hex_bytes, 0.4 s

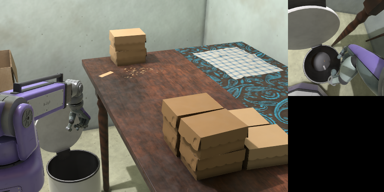R -308 899 1447, -25 90 -36, 41 43 80, 21, tips 16 20 106, 17 76 105, 6 36 87, -8 31 79, -18 32 70. Camera 1424, 0 44 90, 100 -1 0

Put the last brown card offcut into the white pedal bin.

8B06A33996507C8808C50800800800800800800800800800800800800800800800
